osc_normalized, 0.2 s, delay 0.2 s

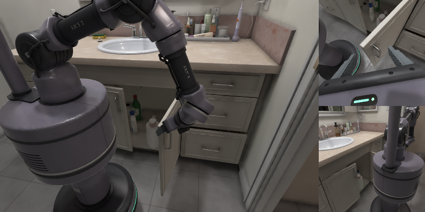R 175 -358 561, 43 47 -77, 77 -64 5, 92. Camera -365 -531 1043, 78 31 -55, 35 -94 -3

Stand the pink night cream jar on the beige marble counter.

[0.171, 0.222, 0.052, 0.023, -0.017, -0.142, -0.67]
